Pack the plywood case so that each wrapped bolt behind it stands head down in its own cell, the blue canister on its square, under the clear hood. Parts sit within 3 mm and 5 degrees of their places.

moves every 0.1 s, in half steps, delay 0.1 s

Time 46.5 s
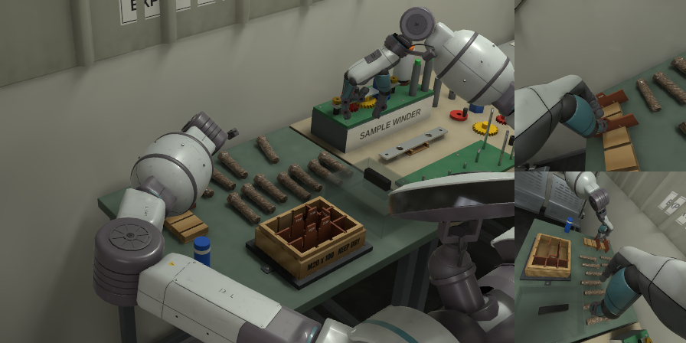C533 R572717655500600500401500485034t522521653i522595655m508555593e683714614 L457757625494600506574509434000t522455653i524428655m509446593e452702490

L500504500t499495500i500504500
Lt500495500i501504500
Lt500498499i500502499
Lt501493497i501508497m500500498
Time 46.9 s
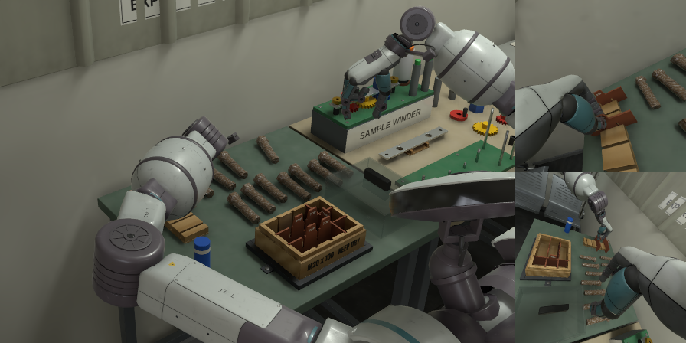C533 R572717655500600500401500485034t522521653i522595655m508555593e683714614 L457758624494600506574509434000t521451654i524430655m509446593e452701490

Lt502488495i502512495m500501496
Lt502487495i502513495
L500494500m500500496
L500474500t502487496m500500496
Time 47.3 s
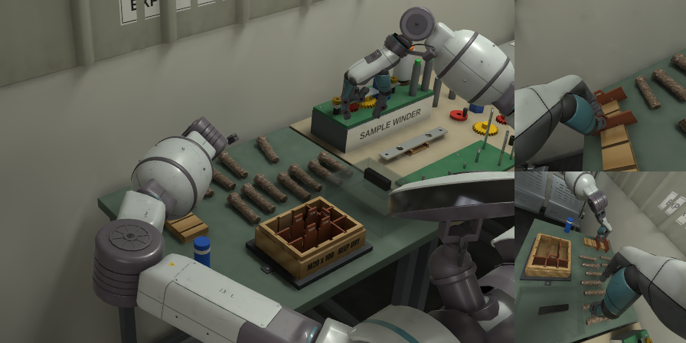C533 R572717655500600500401500485034t522521653i522595655m508555593e683714614 L457758624494600506574509434000t521450653i525432654m509446588e452701490

L500450500m500500496
L500422500m500500496
L502404499e509454503
L509394499500504500500m500500496e510444501
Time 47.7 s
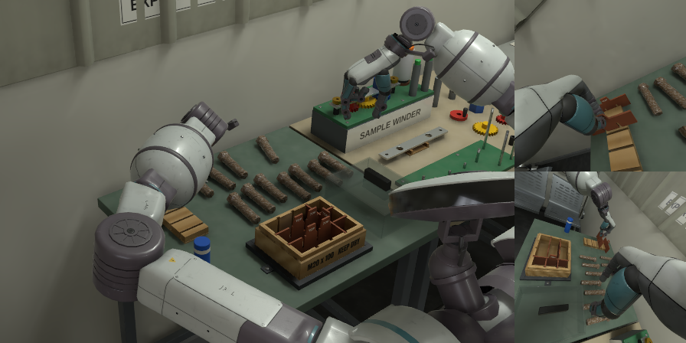C533 R572717655500600500401500485034t522521653i522595655m508555593e683714614 L457744624494600506574509434000t521450653i525432654m509446583e453695489

L518400495498510501500e508452494
L542436487498522501500e499472484
L562470481501532502500m500499498e490488473
L573498476500538500500e482508466
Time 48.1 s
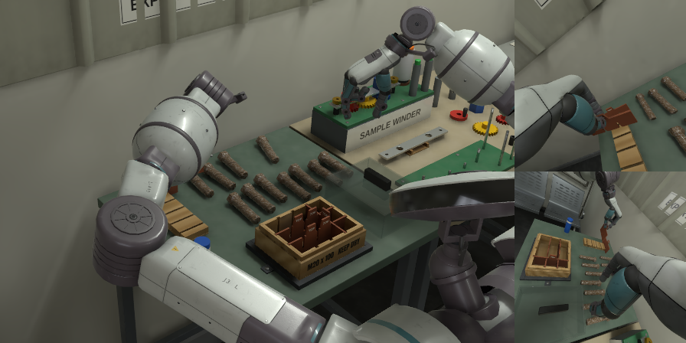C533 R572717655500600500401500485034t522521653i522595655m508555593e683714614 L465729622494600507564509424000t521450653i525432654m509446580e453689486

L574498475500540500500e483508468
L577502475500540500500e486508471
L578502477500540500500e488506474
L578504477500540500500
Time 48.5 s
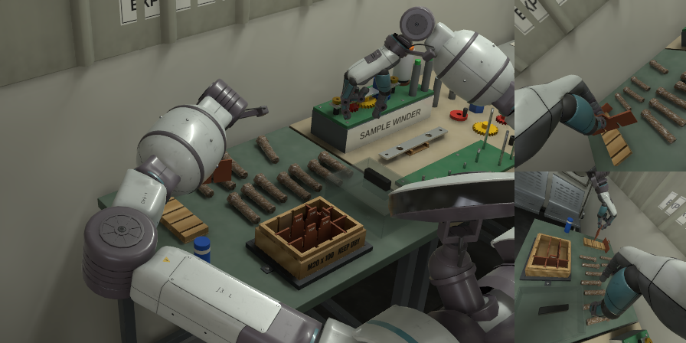C533 R572717655500600500401500485034t522521653i522595655m508555593e683714614 L481729617495599509540510409000t521450653i525432654m509445579e450690480

L576502476500540500500
L574504475500540500500
L576502476500540500500e492510488
L576502476500540500500e494508492
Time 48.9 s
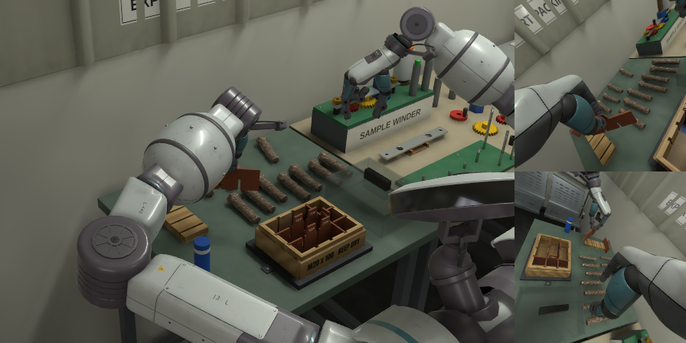C533 R572717655500600500401500485034t522521653i522595655m508555593e683714614 L497729612496599511512511401000t521450653i525432654m509445579e449692477

L576502476500540500500e496508493
L576504476500540500500
L577502478500540500500
L577506475500540500500
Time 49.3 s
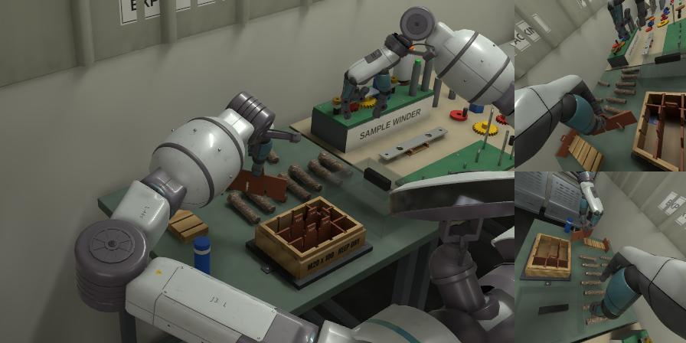C533 R572716655500600500401500485034t522521653i522595655m508555593e683714614 L513729607498599512483511402000t521450653i525432654m509445579e448694478

L576504476500540500500
L576502476500540500500e504508514
Re500502500 L577502478500540500500
L577500478500538500500
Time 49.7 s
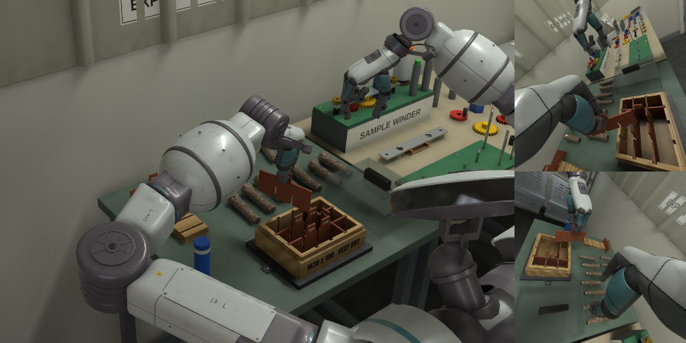C533 R572716655500600500401500485034t522521653i522595655m508555593e683713614 L528729602500599513456512411000t521450653i525432654m509445579e449696480

L574508477497538499500
L557510484499530498500e507514522
L540520488499520498500
L519516492500510500500
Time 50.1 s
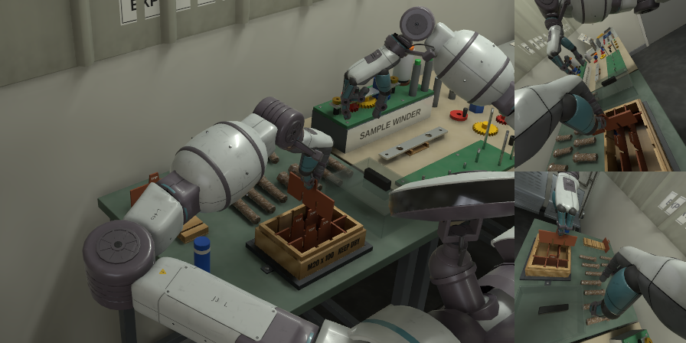C533 R572717655500600500401500485034t522521653i522595655m508555593e683714614 L541731598502599512438511422000t521450653i525432654m509445579e450699485

L506508498500504500500
L500502500
hold
hold
L499510498500502500500
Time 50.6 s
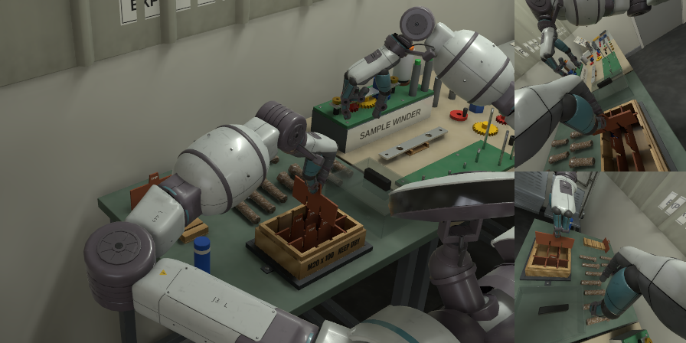C533 R572717655500600500401500485034t522521653i522595655m508555593e683714614 L542732598502599512437511423000t521450653i525432654m509445579e450700485

L499520498
L499526498501504502500
L499522498
L499520498
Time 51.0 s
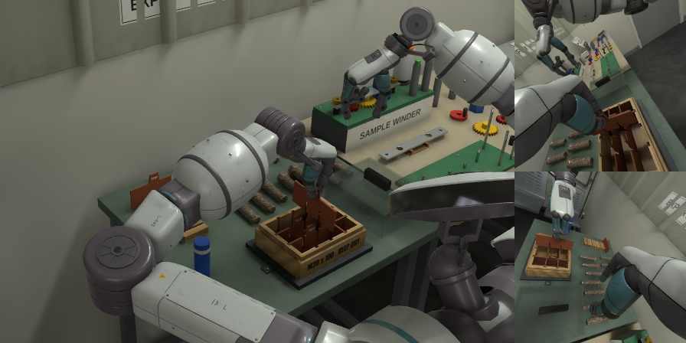C533 R572717655500600500401500485034t522521653i522595655m508555593e683714614 L541737597502599513435511425000t521450653i525432654m509445579e450703485

L499518498
L500516500
L500512500
L500510500e500500500
